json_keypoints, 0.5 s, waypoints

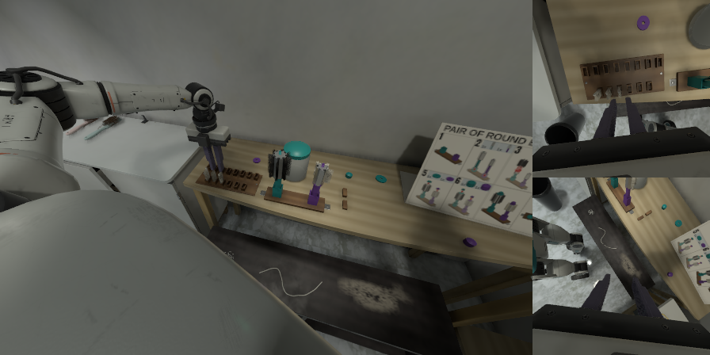R 443 -263 328, 9 28 -96, 95 -32 0, 51. L 421 506 112, 0 -1 -100, 40 -92 0, 21. Base. Head 38 46. Camera 134 50 576, 55 43 -72, 61 -79 0
{"right": {"points": [431.3, -296.3, 443.1, 409.0, -251.6, 328.4, 476.0, -274.5, 328.3]}, "left": {"points": [421.4, 506.6, 232.3, 429.3, 487.0, 112.3, 412.7, 524.9, 112.2]}, "base": [0.0, 0.0, 0.000], "head": [0.661, 0.800]}

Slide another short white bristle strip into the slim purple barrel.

{"right": {"points": [431.5, -296.7, 443.0, 409.2, -252.0, 328.3, 476.2, -275.0, 328.2]}, "left": {"points": [420.5, 508.3, 181.2, 428.8, 489.5, 61.1, 413.0, 527.8, 61.2]}, "head": [0.659, 0.800]}
